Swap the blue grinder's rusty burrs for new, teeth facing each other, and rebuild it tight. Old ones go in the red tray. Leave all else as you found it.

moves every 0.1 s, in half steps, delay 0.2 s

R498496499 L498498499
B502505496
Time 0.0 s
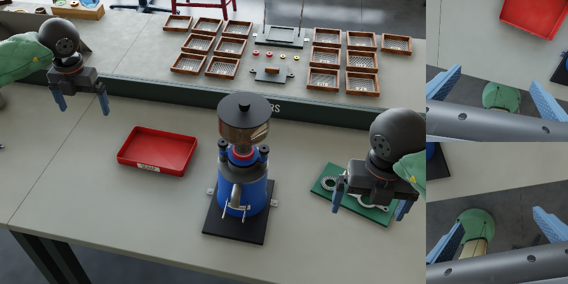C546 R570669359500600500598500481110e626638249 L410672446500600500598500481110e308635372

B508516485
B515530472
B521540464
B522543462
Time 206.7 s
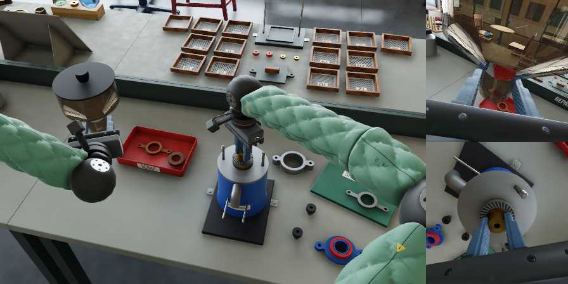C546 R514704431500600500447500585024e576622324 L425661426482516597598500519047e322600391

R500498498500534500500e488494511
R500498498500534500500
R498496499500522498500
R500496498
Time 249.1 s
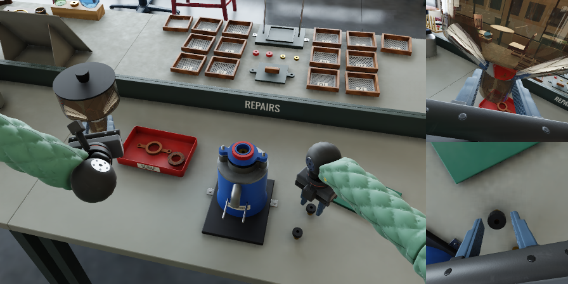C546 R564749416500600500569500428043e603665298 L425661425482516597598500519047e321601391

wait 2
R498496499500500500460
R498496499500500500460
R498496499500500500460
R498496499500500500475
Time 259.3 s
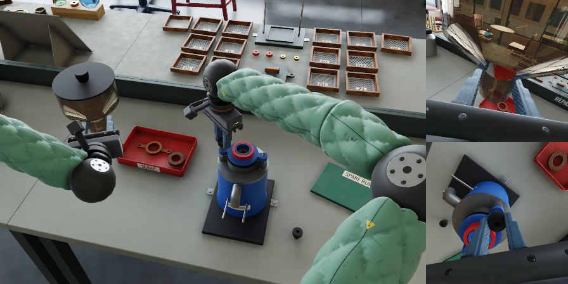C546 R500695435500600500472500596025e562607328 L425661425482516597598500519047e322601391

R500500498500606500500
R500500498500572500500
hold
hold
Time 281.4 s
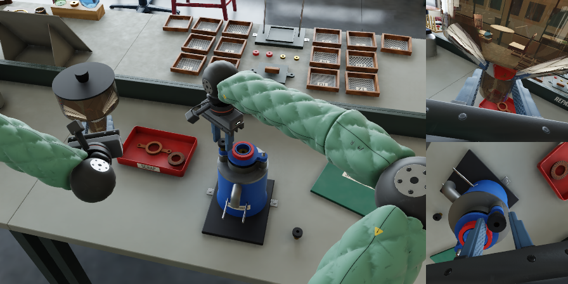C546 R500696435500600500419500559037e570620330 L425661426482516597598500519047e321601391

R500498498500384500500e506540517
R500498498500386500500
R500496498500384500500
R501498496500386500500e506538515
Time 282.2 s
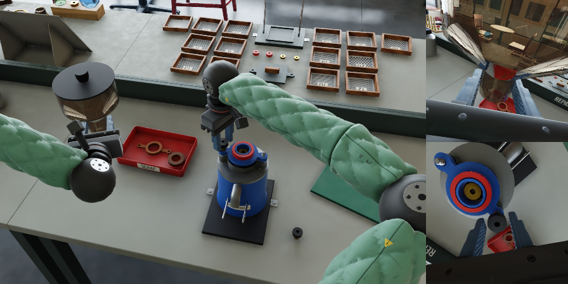C546 R500696435500600500456500410037e574633332 L425661426482516597598500519047e322600391

R500496498500386500500
R500496498500384500500e499530515
R500498498500386500500
R500498498500386500500
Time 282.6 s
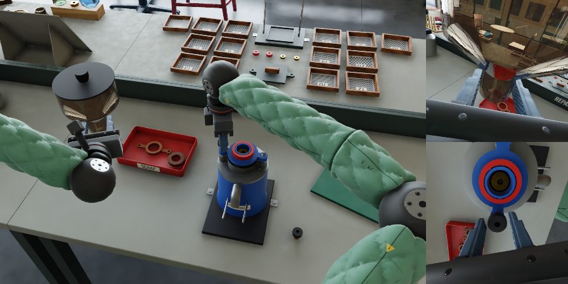C546 R500696435500600500526500403037e576638333 L425661426482516597598500519047e321601391

R499498496500386500500e499528513
R499498496500384500500
R500494498500384500500
R500498498500384500500e497526513
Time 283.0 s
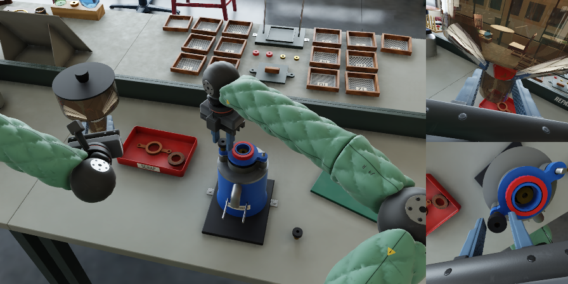C546 R500696435500600500588500452037e577642334 L425661426482516597598500519047e322601391

R500498498500392500500
R500496498500430500500
R500498498500472500500
hold
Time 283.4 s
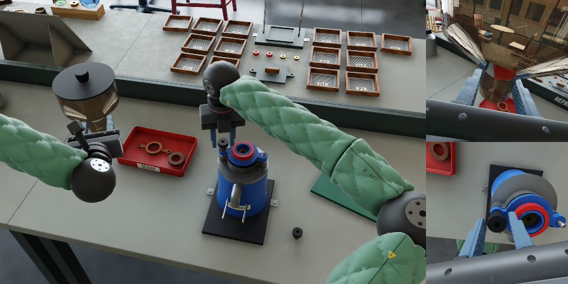C546 R500696435500600500598500521037e577646334 L425661426482516597598500519047e322601391

hold
R500496498500506500463
R500496498500518500500
R500496498500556500500
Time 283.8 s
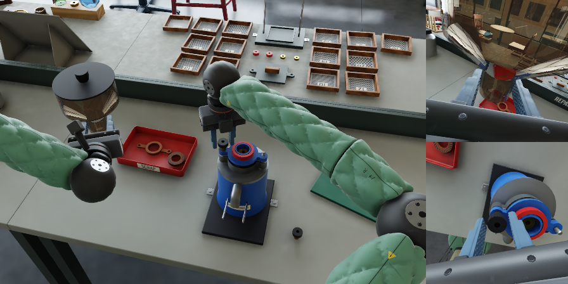C546 R500696435500600500598500520037e577646334 L425661426482516597598500519047e322601391

R499498496500592500500e491490506
R499498496500612500500
R499498496500616500500
R499498496500618500500e489484507
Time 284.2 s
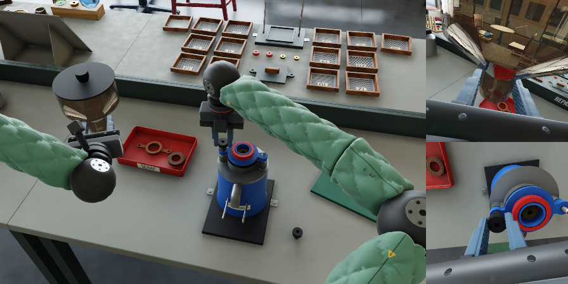C546 R500696435500600500594500466026e577643334 L425661426482516597598500519047e321601391

R499498496500616500500
R499498496500618500500
R499498496500618500500e487484507
R498498499500616500500
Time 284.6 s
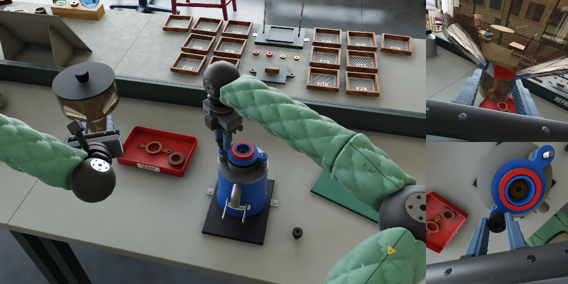C546 R500696435500600500527500404026e576639333 L425661426482516597598500519047e322601391

R498498499500618500500
R498498499500618500500e485480508
R498498499500618500500
R498498499500616500500
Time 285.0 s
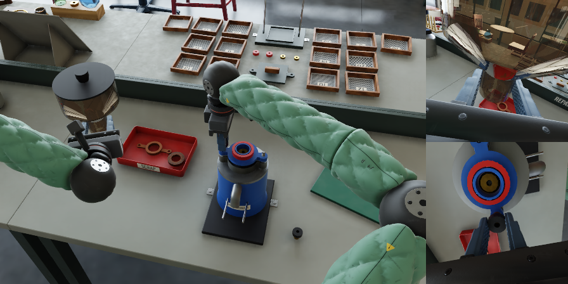C546 R500696435500600500456500410026e575633332 L425661425482516597598500519047e321601391

R498498499500618500500e485482508
R498498499500616500500
R500498498500614500500
R500498500500592500500e485486508
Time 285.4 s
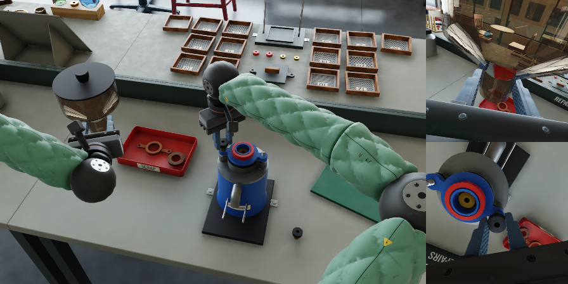C546 R500696435500600500402500481026e573628332 L425661425482516597598500519047e322601391

R500498500500574500500
R500498500500560500500
R500498500500554500500
R500498500500554500500e487490507
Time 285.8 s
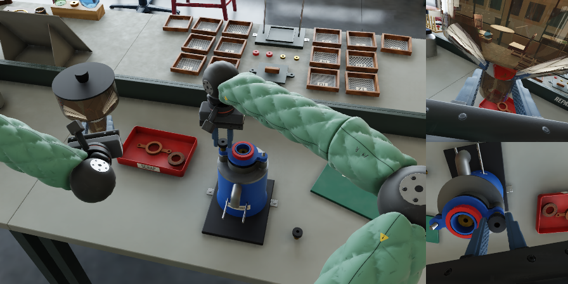C546 R500696435500600500404500527026e571624331 L425661425482516597598500519047e322601391

R500498500500554500500
R500498500502556500500
R500498500502556500500
R500498500502556500500
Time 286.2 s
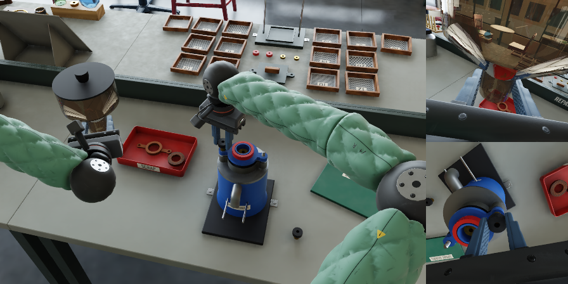C546 R500696435500600500424500565026e570620331 L425661426482516597598500519047e322601391

R500498500500554500500
R500498498500500500500
hold
hold
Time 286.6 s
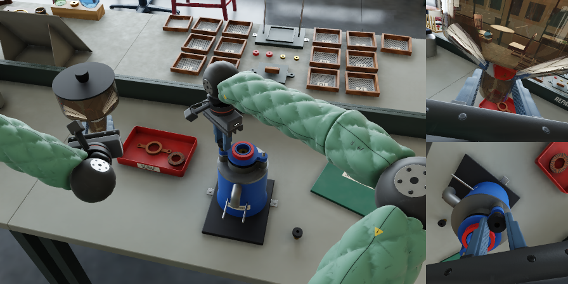C546 R500696435500600499436500577025e569619330 L425661426482516597598500519047e322601391

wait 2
R500498498500502500500
R500498498500512500500
R500498498500524500500
R500498498502534500500
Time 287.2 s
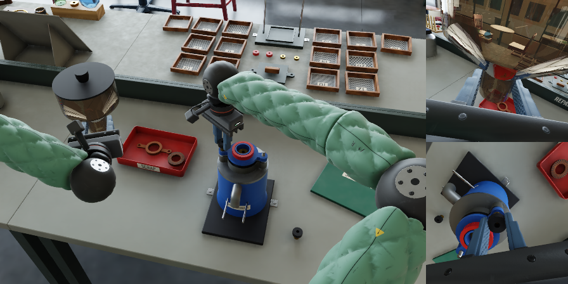C546 R500696435500600499437500577025e569619330 L425661426482516597598500519047e321601391

R500498498502534500500
R500496498500524500500
hold
hold
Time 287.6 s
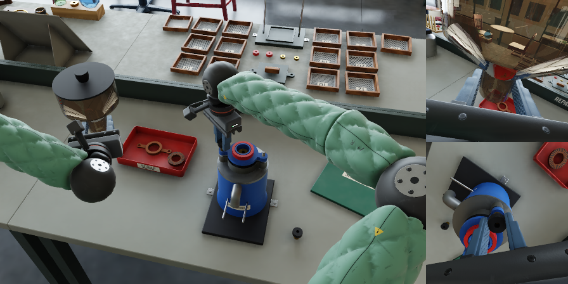C546 R500696435500600500451500587026e568618330 L424661426482516597598500519047e321601391

R500496498500504500518
hold
hold
hold
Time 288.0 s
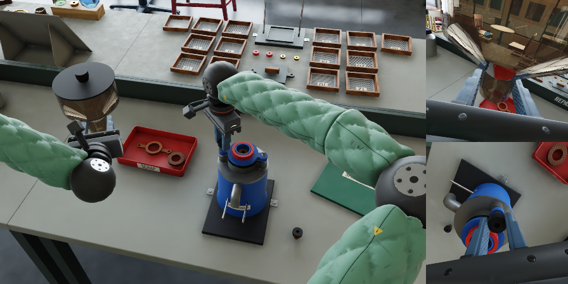C546 R500696435500600500452500588027e568618330 L425661426482516597598500519047e321601391

R501494498
R501474498e489494507
R501452496500498500500
R508440490502482500500
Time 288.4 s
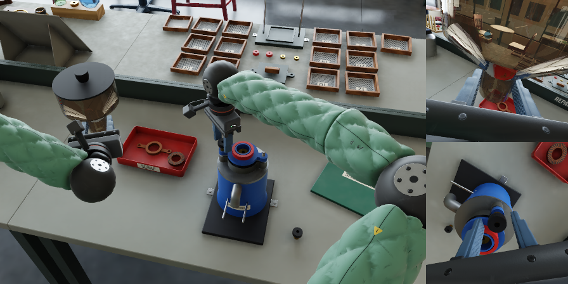C546 R500695435500600499453500588044e568617330 L425662426482516597598500519047e321601391

R522444480500462500500
R545464465500450500500
R566486448500444500500
R580498436500442500500e561532445
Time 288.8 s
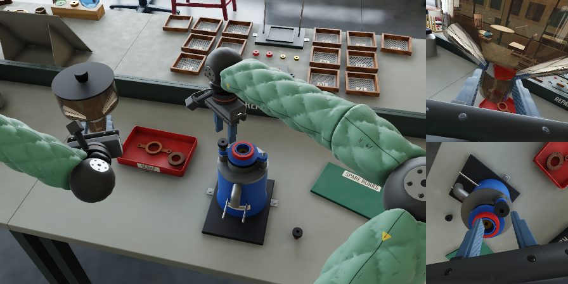C546 R506684430500600500431500573044e572615324 L424661426482516597598500519047e321601391

R586500431500438500510e565536436
R586502431500436500500e563540434
R586510431500434500500e560544433
R582522436500430500500
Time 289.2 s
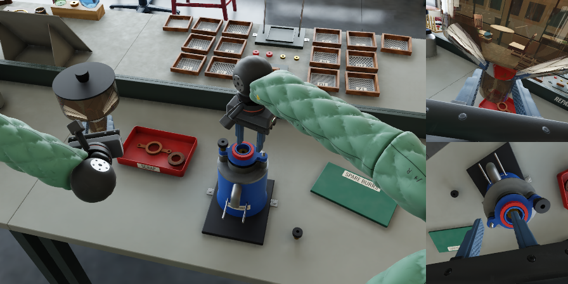C546 R524685416500600500407500536054e586621309 L425661425482516597598500519047e321601391

R575540442500426500500
R560564451500428500500
R550584460498428499500e534560469
R538596469500432498500e525556482
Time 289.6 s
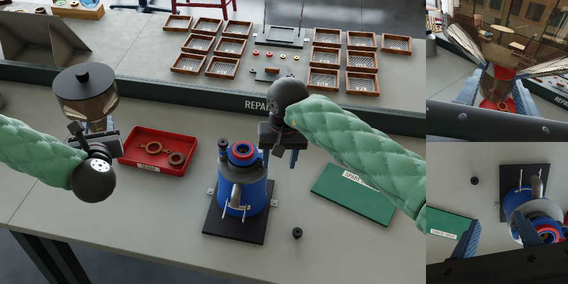C546 R537693406499600500400499492054e597632295 L425661425482516597598500519047e321601391

R529598473500434500500e520554489
R527598475500436500500e519556492
R527598475500438500500e517554492
R527598475500438500500e515554492
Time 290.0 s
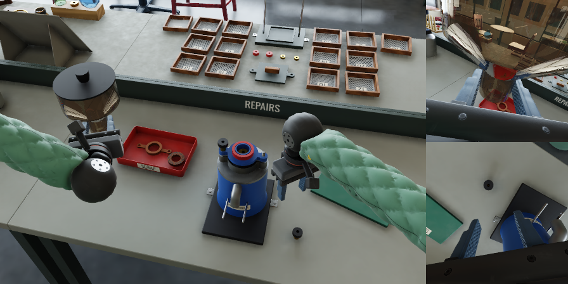C546 R545714401500600500415500447054e603643289 L425661426482516597598500519047e321601391

R524590478500442500500e511546495
R519572483500452500500
R513550487500466500500
R506526492502482500500
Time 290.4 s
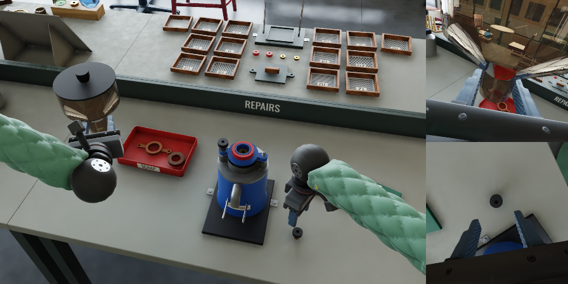C546 R550733396500600499443499418054e606652286 L425661425482516597598500519047e321601391

R499506496502494500500
R498496499
hold
hold
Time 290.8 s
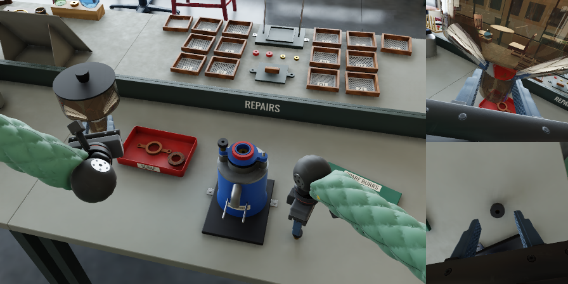C546 R551737396500600500450500414054e606654285 L425661425482516597598500519047e321601391

hold
hold
R496496501
hold
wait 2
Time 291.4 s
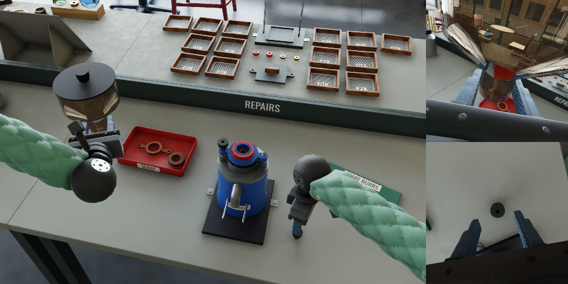C546 R551737396500600500449500414054e606654285 L425661425482516597598500519047e321601391

R497514497500500500490
R495530497
R495542497
R496540501
R498536500e495512522
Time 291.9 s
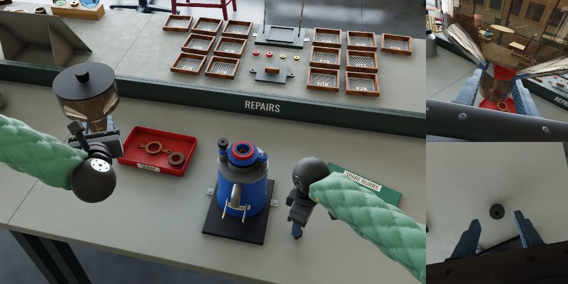C546 R551742396499600500449500414044e606656286 L425661425482516597598500519047e321601391

R498530499
R498514499
hold
hold
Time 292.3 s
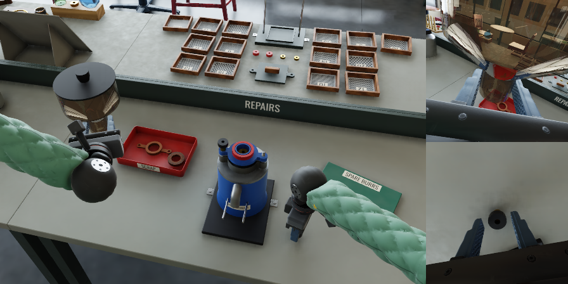C546 R551749396499600500449500414044e606658288 L425661425482516597598500519047e321601391

R498496499500500500460
R498496499500500500460
R498496499500500500460
hold
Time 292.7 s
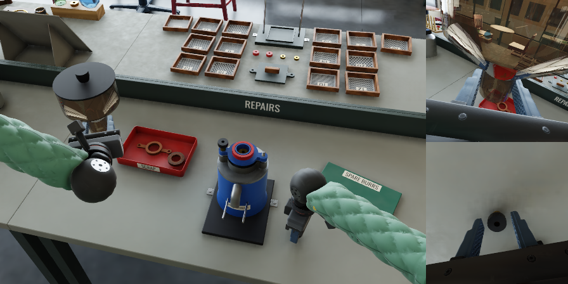C546 R550749396499600500449500414027e606658288 L425661425482516597598500519047e321601391

R498492499
R498474499
R498450499500498498500
R498428500500484498500
